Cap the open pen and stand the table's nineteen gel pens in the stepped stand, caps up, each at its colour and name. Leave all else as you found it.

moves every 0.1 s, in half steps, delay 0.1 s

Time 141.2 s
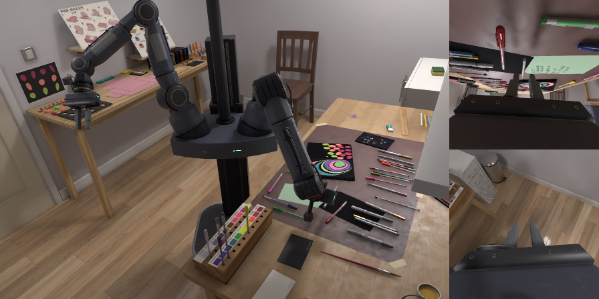C531 R358625511498580440400500505024e418543584 L572698476541570558419500559020e525594483

hold
L502498505500490500500
L504496509500478500500
L507496513500468500500
L508496515500462500500
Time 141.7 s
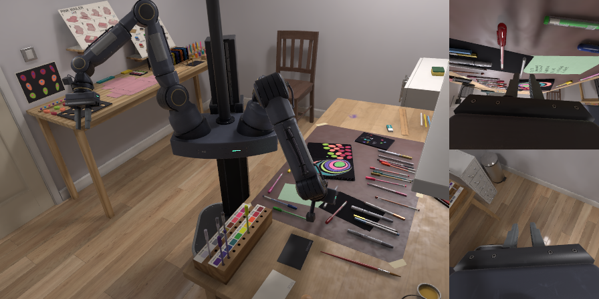C531 R358625511498580440400500505024e418543584 L572698477539570560416500555020e527594483

L508494515500460500500
L508494515500460500500
L506496514500460500500
L506496514500460500500
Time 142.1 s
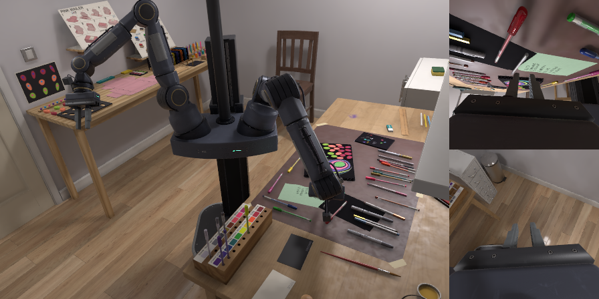C531 R358625511498580440400500505024e418543584 L573697480519570568404500527020e535595482

L506494514500460500500
L508494515500460500500
L509496514500460500500
L507496513500460500500
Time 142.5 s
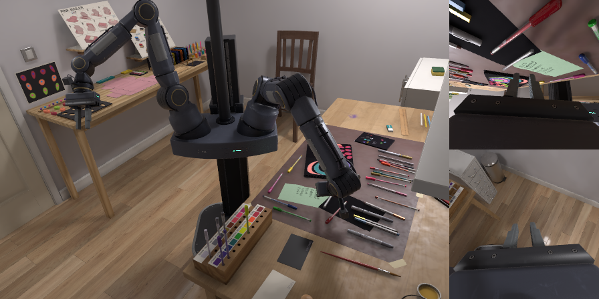C531 R358625511498580440400500505024e418543584 L575696482499570571400500499020e544596482

L506494514498460499500e533500506
L506494514497460501500
L508496515499460502500
L507498513500462500500
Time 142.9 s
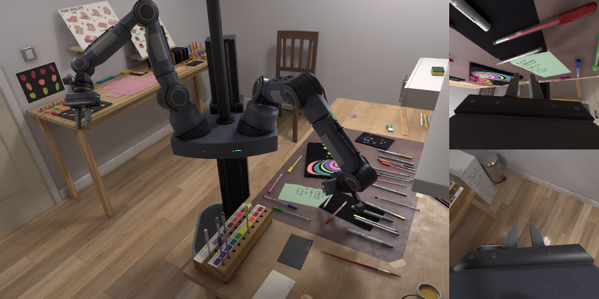C531 R358625511498580440400500505024e418542584 L576695484481571568404500473020e552596484

L507496513500460500500
L507494513500460500500
L507496513500462500500
L507496513500462500500
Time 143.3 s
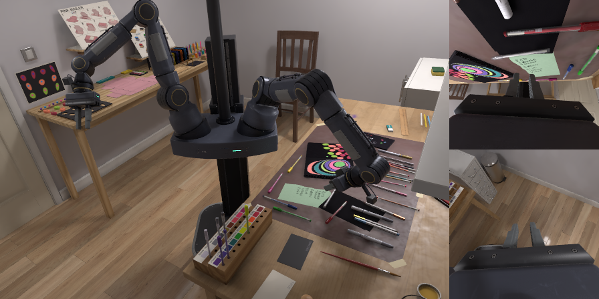C531 R358625511498580440400500505024e418543584 L578695487462571560415500447020e560596487

L507498513500460500500
L509498514500458500500
L507496513500460500500
L507496513500460500500e524494515
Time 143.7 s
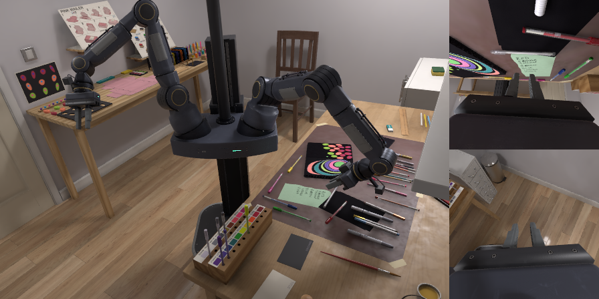C531 R358625511498580440400500505024e418543584 L579694489447571547434500425020e567594490

L507496513500460500500
L509498514500462500500
L508498511498462499500
L508498511498460499500
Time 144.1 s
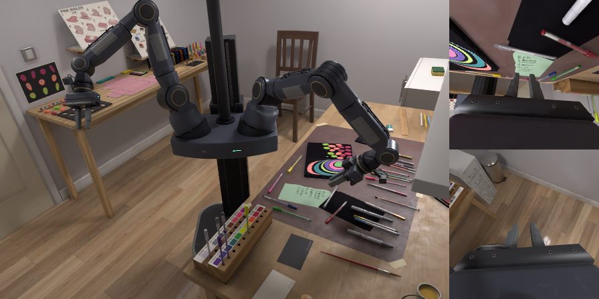C531 R358625511498580440400500505024e418543584 L581694492436570530458500409020e572593494

L510498512500460500500
L510498512500460500500
L507500513500460500500
L509500514500460500500
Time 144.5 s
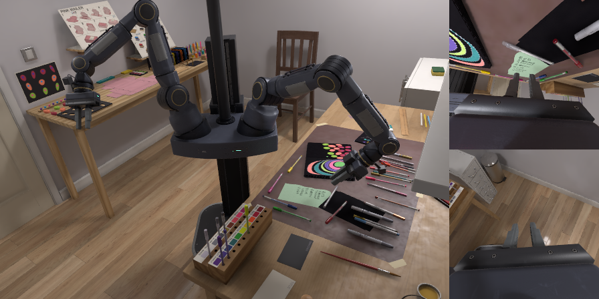C531 R358625511497580440400500505024e418543584 L583694494430571510485500401020e577590498

L510500512500462500500
L510500512500462500500e516492517
L510500512500460500500e516492517
L510500512500460500500e515492519
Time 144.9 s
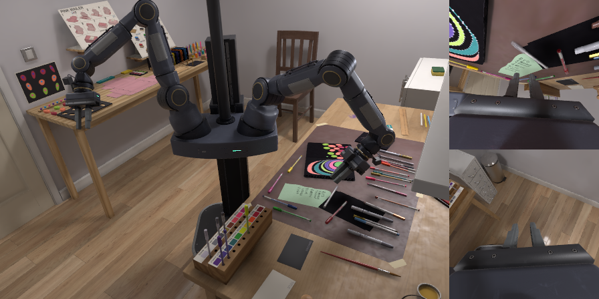C531 R358625511497580440400500505024e418543584 L585694496430571490514500401020e582588503

L510500512498460499500
L509502514498460499500
L509502514500462500500
L510502512500462500500
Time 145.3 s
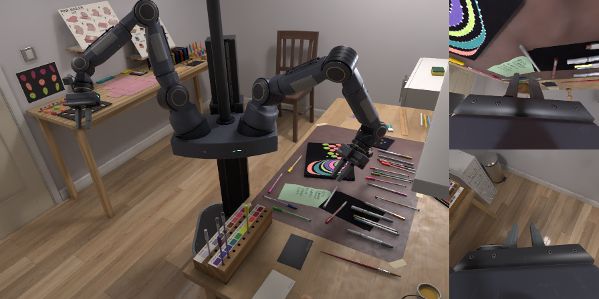C531 R358625511497580440400500505024e418543584 L587695498437571468545499411020e585586507

L510504512500460500500
L508504511500460500500
L508504511500464500500
L510506512500468500500
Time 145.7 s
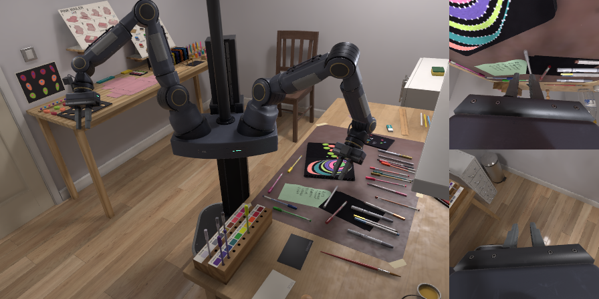C531 R358625511497580440400500505024e418543584 L589696500449571451569500427020e588584512

L511510514500476500500
L512510515500486500500
L508506511500494500500
L502502505
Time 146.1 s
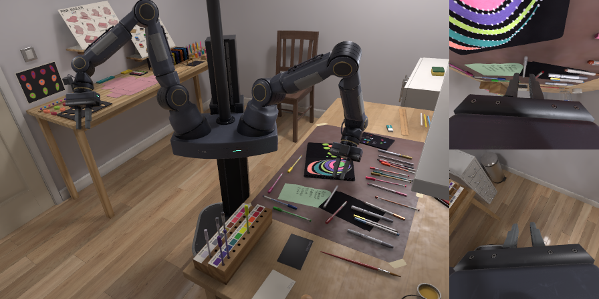C531 R358625511497580440400500505024e418543584 L591697503458571443580500441020e591585514

hold
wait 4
L498498499
Le497504494
hold
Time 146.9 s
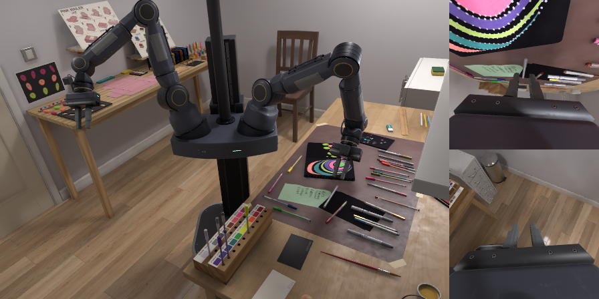C531 R358625511497580440400500505024e418543584 L591698503458571443581500441020e591586514

L499500502
hold
L496506498500500500494
L493518492
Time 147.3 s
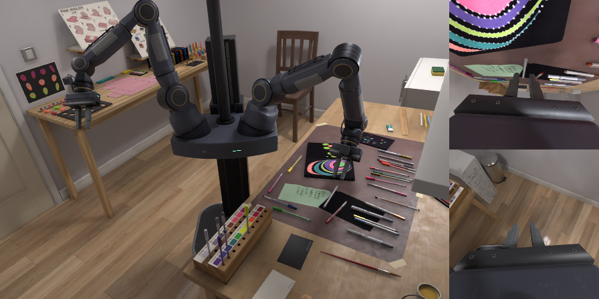C531 R358625511497580440400500505024e418543584 L591698503458571443581500441020e591586513

L493530487
L492536489
L495534493498498499500
L496526498
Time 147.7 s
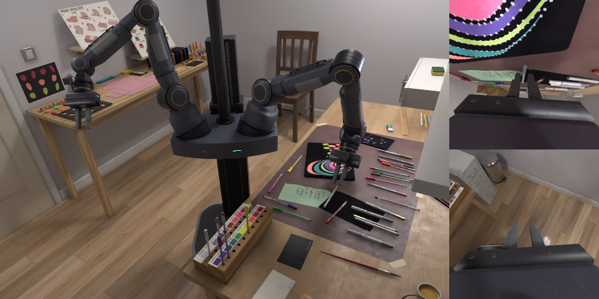C531 R358625511497580440400500505024e418543584 L590704501458571443581500441014e592591511

L499516502
L499506502
hold
hold
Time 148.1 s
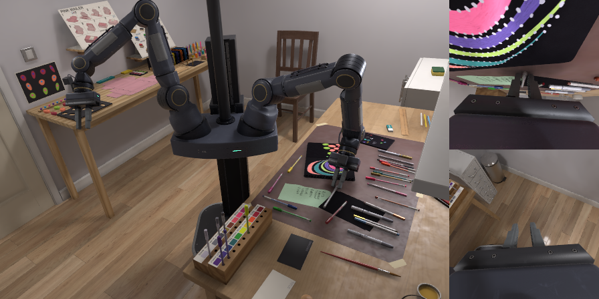C531 R358625511497580440400500505024e418543584 L590707501459570442581499442014e594594511

L500498500500500500486
hold
hold
hold
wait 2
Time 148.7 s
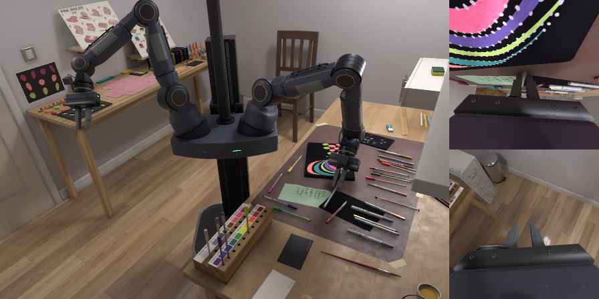C531 R358625511497580440400500505024e418543584 L590707501459570442581499442008e594594511

L499494502
L499484502
L499470502
L499454502
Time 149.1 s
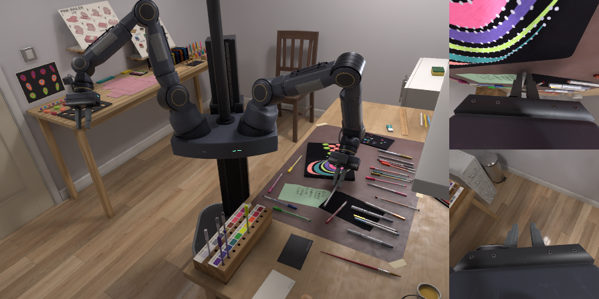C531 R359625511497580440400500505024e418543584 L590706501459571442581499442008e593593511

L499456502
hold
L499494502
hold
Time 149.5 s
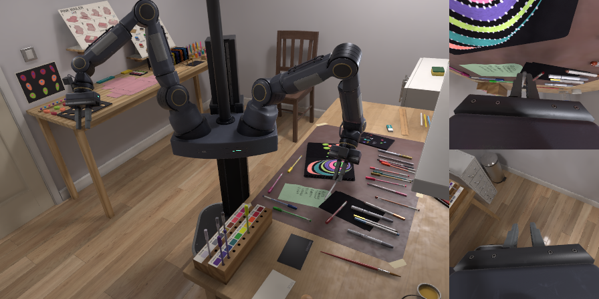C531 R358625511497580440400500505024e418543584 L590699501459571442581499442008e591586513

hold
hold
L489472494502504492500
L478442486504508484500e445424506
L476418472503512477500e419396517
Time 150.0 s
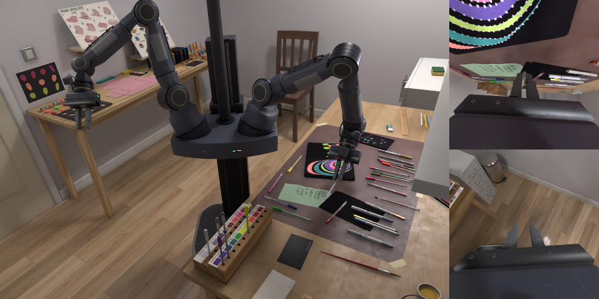C531 R359625511497580440400500505024e418543584 L589699501459571443581499441008e589583513

L481408459505514473500
L490406445505514473500
L499406436505514473500
L505410433505514473500
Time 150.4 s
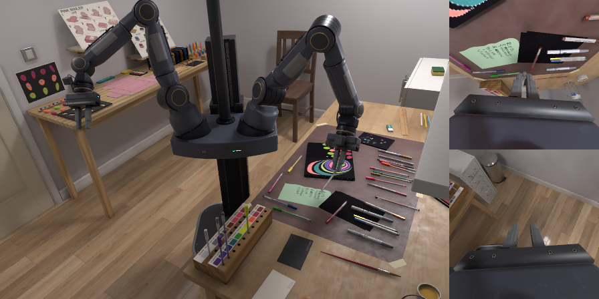C531 R358625511497580440400500505024e418543584 L585679492469580449573486433008e571561520

L510410429505514473500
L510412424502512474500
L511414422504512475500
L506416422504512475500e453482507
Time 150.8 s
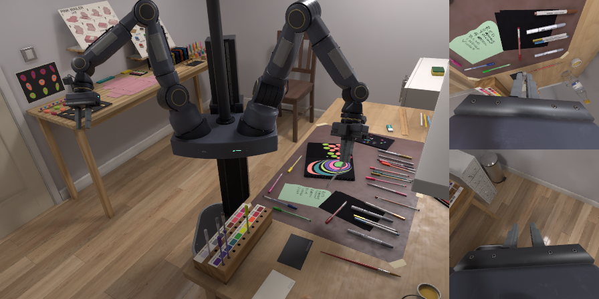C531 R358625511497580440400500505024e418543584 L587663479478586454564477427008e558549533

L503420420504512475500
L493424418505514473500
L488426415505514473500
L479432415503514472500
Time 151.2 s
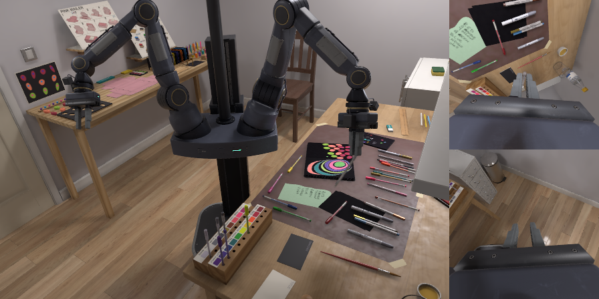C531 R358625511497580440400500505024e418542584 L588644460492591459550468420008e548547532

L468436414504514471500
L455444414505516469500
L446454418505514469500
L432464422505516469500
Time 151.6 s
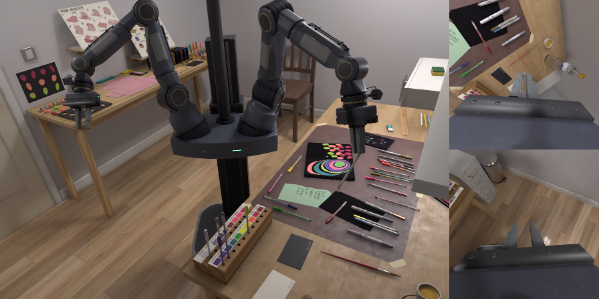C531 R358625511497580440400500505024e418542584 L583631444506592462536462415008e535549524

L422472428505516469500
L412480439505516469500e408536468
L405486449505516469500e404540477
L399490459505516469500
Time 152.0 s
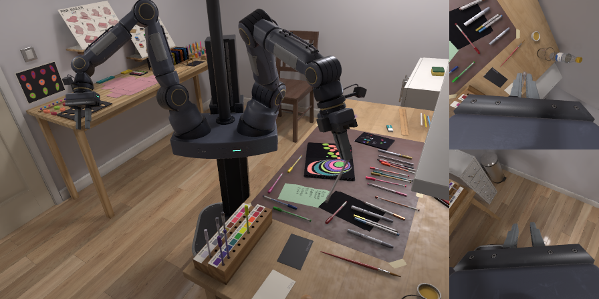C531 R358625511497580440400500505024e418542584 L566624426524590464515460410008e517555516

L397490469504516471500
L391492480504516471500
L392492487503514472500
L390492495505512473500
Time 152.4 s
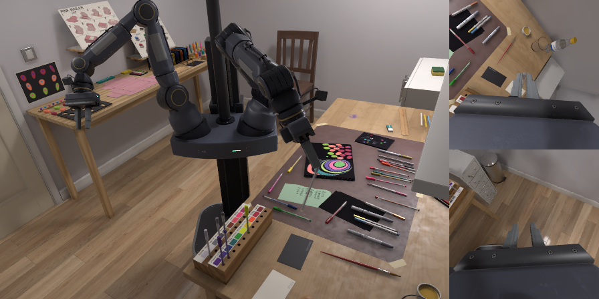C531 R358625511497580440400500505024e418543584 L544622419540584463496462408008e499563515

L389492501506512476500
L388492507506512476500
L391492511503512477500
L389492515503512477500
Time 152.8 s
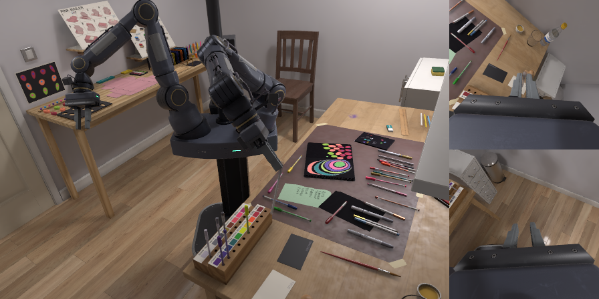C531 R358625511498580440400500505024e418543584 L520621418552577462481468407008e484571519

L390492517505512478500
L393494519504510479500
L392494521504510479500e458550512
L391494523504510479500
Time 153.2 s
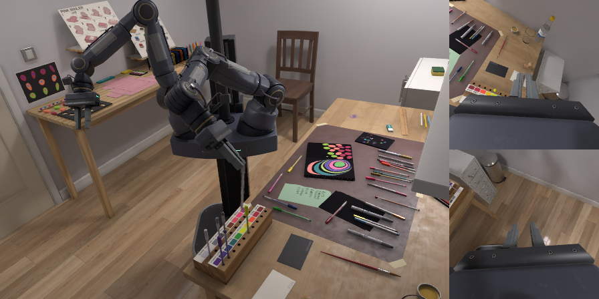C531 R358625511498580440400500505024e418543584 L496619421560569460468474409008e473580523

L391498523504512479500
L395508520504512479500
L397524517504512479500
L418552514503512477500
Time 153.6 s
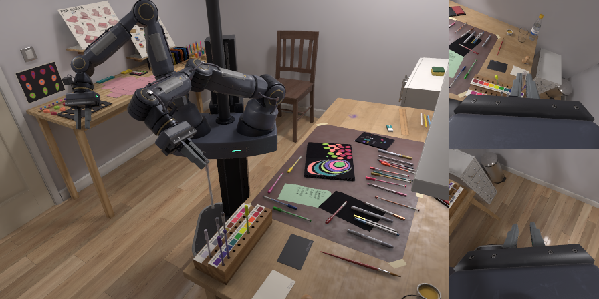C531 R358625511498580440400500505024e419543584 L473619426567560456457483411008e466591523

L437576517505512473500
L466592523507514470500
L488602528506514471500
L504606527503510481500
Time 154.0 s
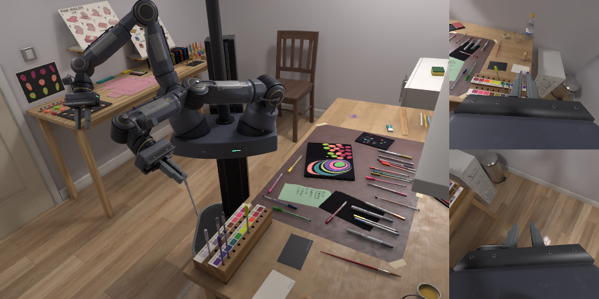C531 R358625511498580440400500505024e419543584 L459634429573548452447495415008e461606522

L512608520e475558535
L522602505
L530590495
L528562490
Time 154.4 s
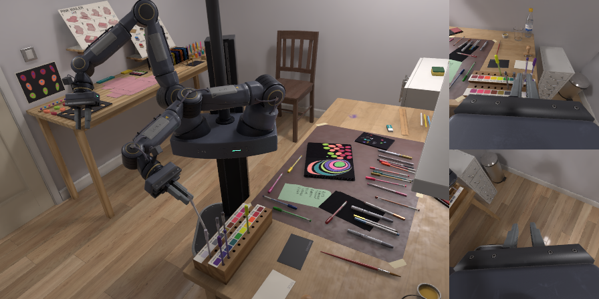C531 R358625511498580440400500505024e419543584 L460656433575542449443501418008e455618529

L521538490
L512518495
L508510497
hold
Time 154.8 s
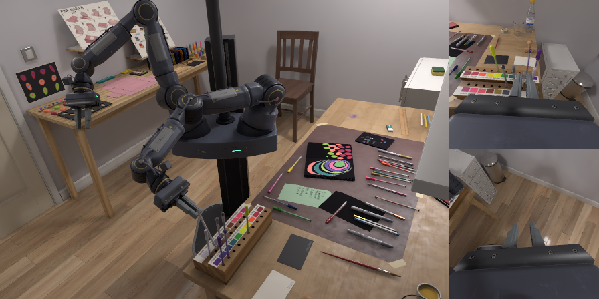C531 R358625511498580440400500505024e419543584 L465666430575543449444501417008e456622528

hold
hold
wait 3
L505496503
hold
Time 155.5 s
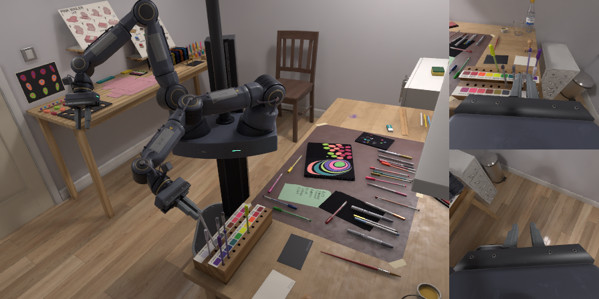C531 R358625511498580440400500505024e419543584 L465667430575543449443501418008e456622527

hold
hold
L499502502
L497506501
L498508504498502499500
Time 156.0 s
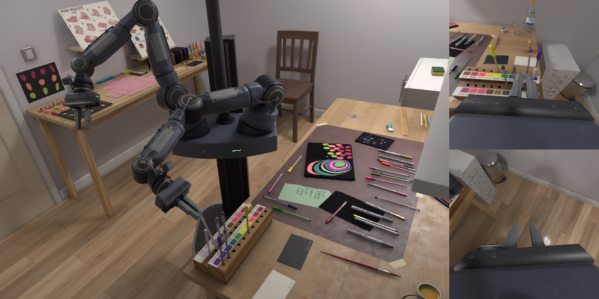C531 R358625511498580440400500505024e419543584 L465667430575543449443501418008e456622528

L498508504
L497506505499500502500
L497506505
L501504503
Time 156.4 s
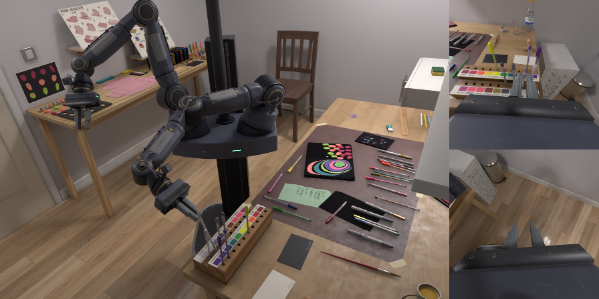C531 R358625511498580440400500505024e419543584 L464669431575542448443501418008e456624528

L504504500503500504500
L514502494508500511500
L522500489513500518500
L526498484517500524500
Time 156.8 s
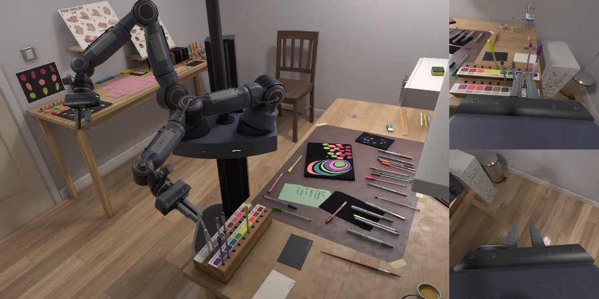C531 R358625511498580440400500505024e419543584 L465670430573546450443501418008e456622527

L530502482518500527500
L529508483516500526500
L525514486515500523500
L519518490511500514500
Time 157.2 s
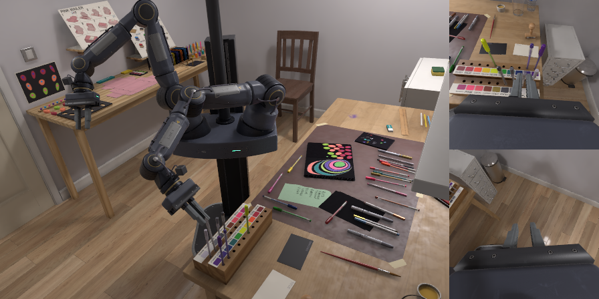C531 R358625511498580440400500505024e419543584 L470670427565562455443500418008e459612523

L512518495507500508500
L505514498503500504500
L504506502
hold
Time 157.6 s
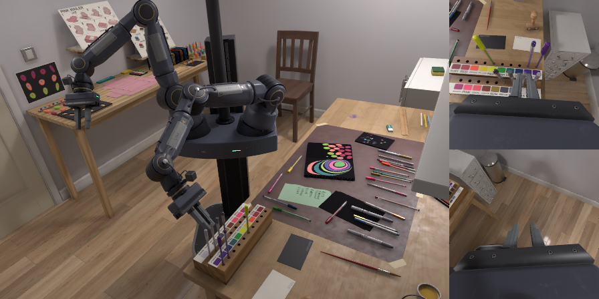C531 R358625511498580440400500505024e419543584 L473675425558571460443501418008e462609519

hold
hold
L502500501500500500510
L502500501500500500508
hold
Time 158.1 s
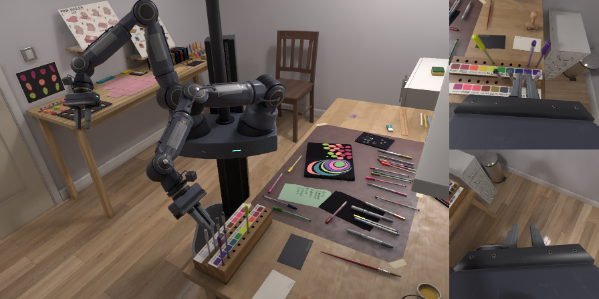C531 R358625511498580440400500505024e419543584 L473675425558570460443500418008e461609519

hold
L491488509
L473470522
L459454540504502509504
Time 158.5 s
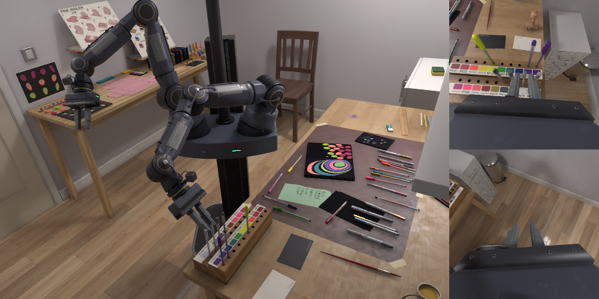C531 R358625511498580440400500505024e419543584 L473675425559570460443501418016e461609520

L461446554514502521500
L492456559521500529500
L533476558524500533500
L568500551525500531500e541408512
